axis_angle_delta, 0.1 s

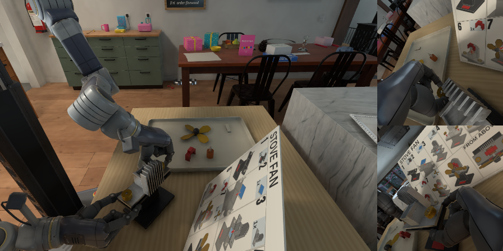R 539 -62 84, 15 97 -18, 99 -15 -1, 29, tips 14 18 124, 14 78 125, 6 45 63, -10 43 56, -22 41 51. L 558 54 113, 0 0 -100, -47 -88 0, 6, tips 13 -33 123, 17 -64 124, 7 -43 67, -9 -41 60, -21 -41 54. Base. Camera 801 -249 497, -37 74 -56, 90 45 -1

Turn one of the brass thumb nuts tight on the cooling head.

right position: 0.0 -0.1 0.0; rotation: -0.93 -0.37 0.00 0.2; gripper: 1.3; thumb: 0.1 3.4 -1.0; index: 0.5 -3.6 -1.1; middle: 0.0 0.0 0.0; ring: 0.0 0.0 0.0; little: 0.1 -0.1 0.0
left position: 0.0 0.1 0.0; rotation: 0.00 0.00 -1.00 23.0; gripper: 0.0; thumb: 0.8 -3.7 -1.9; index: 0.5 3.5 -1.8; middle: 0.0 0.0 -0.3; ring: -0.1 -0.1 -0.3; little: 0.0 0.0 -0.2
base: 0.0 0.0 0.0
